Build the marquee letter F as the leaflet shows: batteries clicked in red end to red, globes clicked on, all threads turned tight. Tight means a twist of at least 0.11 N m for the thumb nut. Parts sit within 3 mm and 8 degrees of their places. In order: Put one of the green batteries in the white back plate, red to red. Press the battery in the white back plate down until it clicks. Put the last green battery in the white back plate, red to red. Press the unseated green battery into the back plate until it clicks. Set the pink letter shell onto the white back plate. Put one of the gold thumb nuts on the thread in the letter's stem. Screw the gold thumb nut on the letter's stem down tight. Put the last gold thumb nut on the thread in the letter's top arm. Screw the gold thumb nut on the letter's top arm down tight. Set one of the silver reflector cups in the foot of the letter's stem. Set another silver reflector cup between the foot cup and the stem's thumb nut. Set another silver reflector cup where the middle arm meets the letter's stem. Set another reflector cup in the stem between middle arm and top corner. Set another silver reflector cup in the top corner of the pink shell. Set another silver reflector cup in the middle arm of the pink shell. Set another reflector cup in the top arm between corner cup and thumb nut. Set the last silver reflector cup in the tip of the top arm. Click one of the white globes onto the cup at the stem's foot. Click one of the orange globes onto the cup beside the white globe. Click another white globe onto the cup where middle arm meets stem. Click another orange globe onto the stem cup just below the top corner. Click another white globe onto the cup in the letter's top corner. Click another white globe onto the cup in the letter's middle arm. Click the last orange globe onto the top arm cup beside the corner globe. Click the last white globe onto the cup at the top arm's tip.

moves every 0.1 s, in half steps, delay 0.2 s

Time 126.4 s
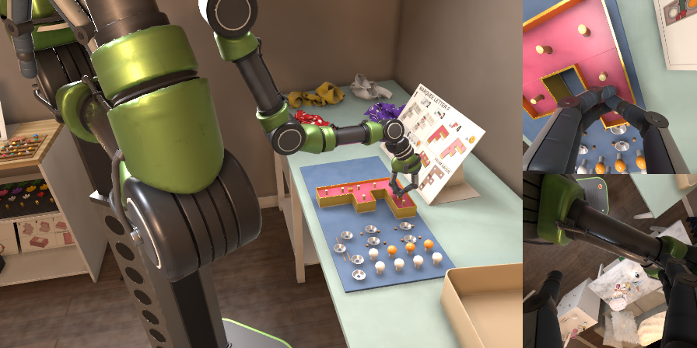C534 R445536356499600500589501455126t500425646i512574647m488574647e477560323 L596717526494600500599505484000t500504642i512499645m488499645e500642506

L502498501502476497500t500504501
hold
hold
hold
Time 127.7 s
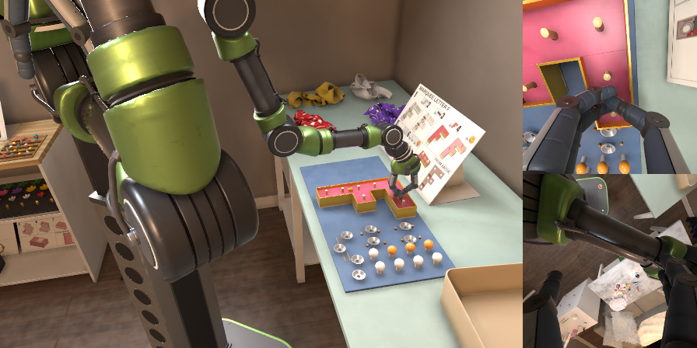C534 R444536356500600500589500455126t500425646i512574647m488574647e478560323 L596719525495600502596505472000t500502640i512500644m488500643e502642507

L497510498497650501500
L497512498497650501500i500497502
L497512498497650501500t500503501
L497512498496650502500
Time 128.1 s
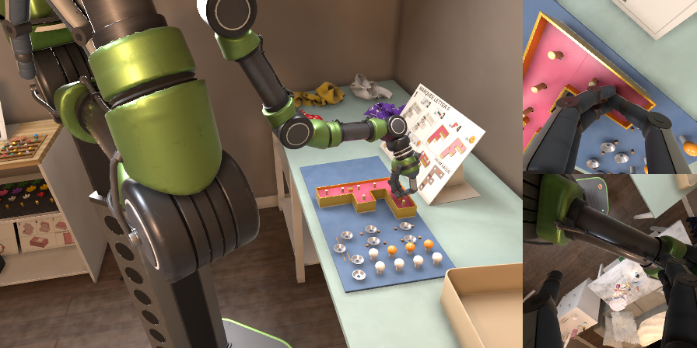C534 R444536355500600500589501455126t500425646i512574647m488574647e478560323 L596718525498600505547505412000t500506642i512498645m488499644e512637512

L496512500499652502500t500499500i500500501m500499501
L496512500501652503500t500488494i500509496m500507496
L496510500502650501500t500478487i500517491m500515491
L494510499501650503500t500478487i500517491m500516491
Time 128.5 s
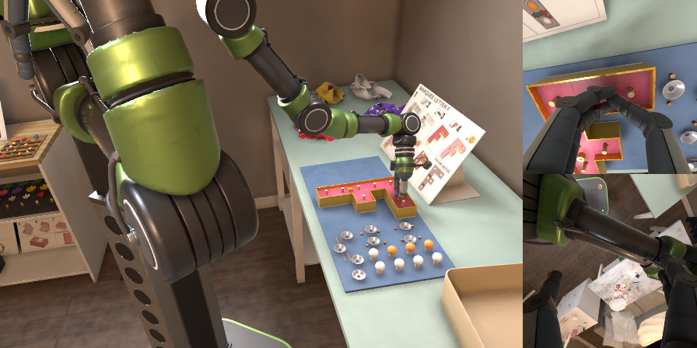C534 R444536356500600500589500455126t500425646i512574647m488574647e478560323 L596719525503600506466506406000t500506642i512499644m488500644e526629515

L493508496501650503500
L492508498501650503500
L492508498500650504500t500481489
L491508500500652504500i500516492
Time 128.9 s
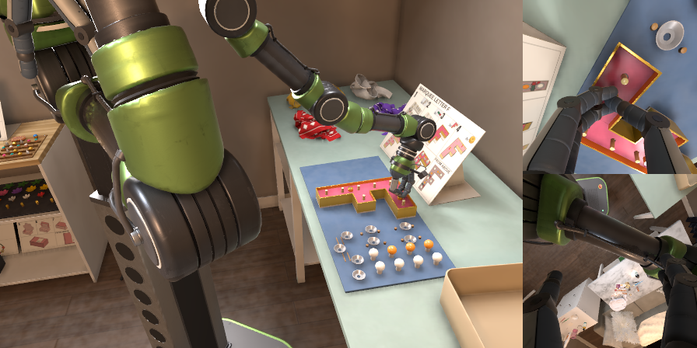C534 R445536356499600500589501455126t500425646i512574647m488574647e477560323 L597719526507600503408508462000t500502640i512502643m488503642e534624513

L491508500501652505500t500480489m500515492
L492508502503650506500
L492508502504650505500t500485491i500512494m500511494
L494508503504650505500t500491495i500508497m500507497
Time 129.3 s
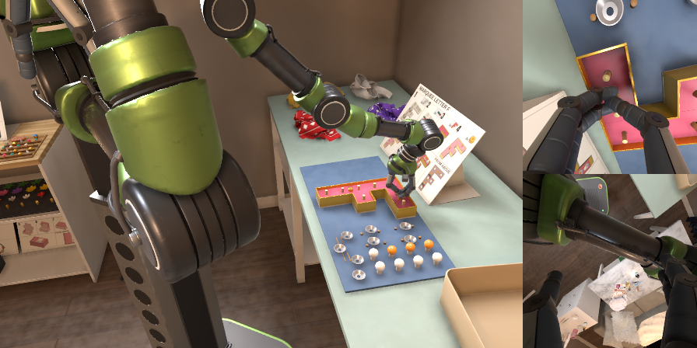C534 R445536356499600500589501455126t500425646i512574647m488574647e477560323 L597719525506600497410507543000t500501641i512502643m488502643e530628507

L495508504503650502500t500497498i500503499m500502499
L495508504503650502500t500502501i500498502m500497502
L498510503503652499500t500505502i500495502m500494502
L498510503503652499500m500495503
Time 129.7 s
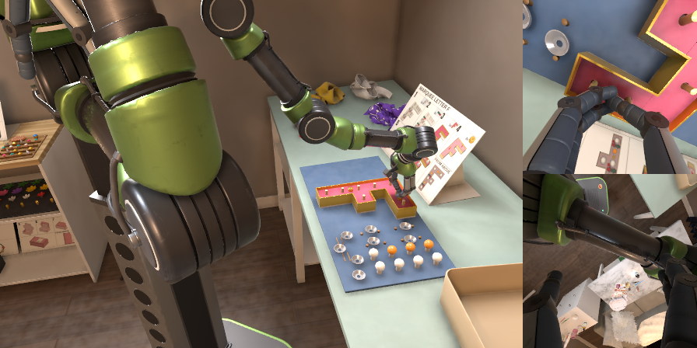C534 R444536355500600500589501455126t500425646i512574647m488574647e477560323 L596719525501600495471505596000t500503642i512501644m488501644e517636503

L499510502501648498500t500500501i500499501m500498501
L499510502501646498500t500489495i500508497m500507497
L499510502501634498500t500480488i500516492m500515492
L499508502502620497500t500479486i500517490m500516490
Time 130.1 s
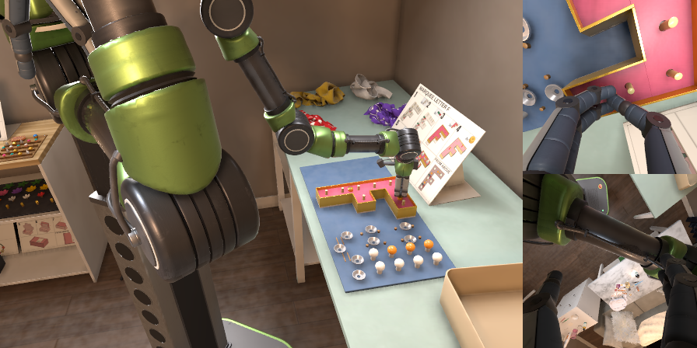C534 R444536356500600500589501455126t500425646i512574647m488574647e478560323 L596719525497600496551505586000t500505642i512499644m488501644e505641503

L501498503500586496500i500517491m500516491
L502488504500548496500t500481488
L502484504499494497500
L498484503500448500500t500481489i500517491m500516491
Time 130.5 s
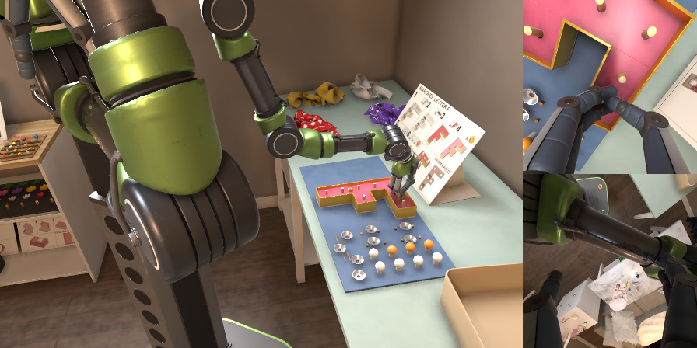C534 R445536356499600500589501455126t500425646i512574647m488574647e478560323 L596719525496600498591504540000t500501640i512501643m488502643e499643504

L496490502500408500500
L496494502501382498500t500483489i500515491m500514492
L499496502501366498500t500488493i500510494m500510495
L499498502503356499500t500494496i500506497m500505497
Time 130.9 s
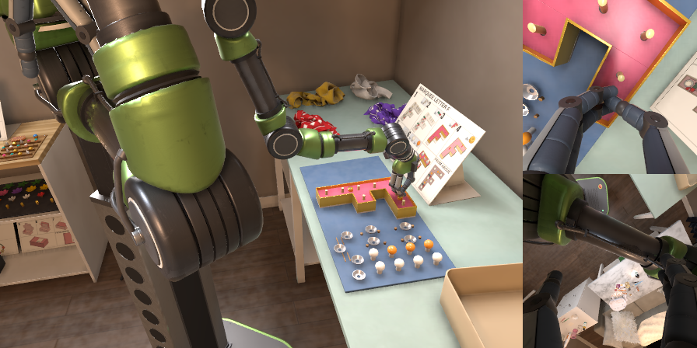C534 R445536356499600500589501455126t500425646i512574647m488574647e477560323 L596717525496600497577505564000t500501641i512502644m488502644e501642503

L501498503503352499500t500500499i500501500m500501500
L498498503502350501500t500505502i500496502m500496502
L498498503502350501500t500506502i500496502m500495502
L496498502499352502500
